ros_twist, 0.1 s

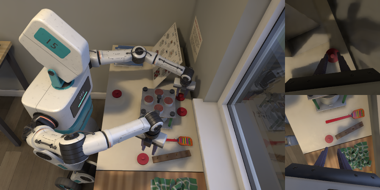R 520 -120 193, 0 0 -100, 98 -17 0, 40. L 630 397 28, 0 21 -98, 100 0 0, 38. Base. Camera 558 -571 1172, -12 61 -78, 97 25 5

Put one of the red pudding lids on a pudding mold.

right_twist: {linear: {x: 0.000, y: 0.000, z: 0.000}, angular: {x: 0.00, y: 0.00, z: 0.00}}
right_gripper: {position: 0.040}
left_twist: {linear: {x: -0.001, y: 0.001, z: -0.009}, angular: {x: 0.00, y: 0.00, z: 0.00}}
left_gripper: {position: 0.038}
cmd_vel: {linear: {x: 0.000, y: 0.000}, angular: {z: 0.00}}
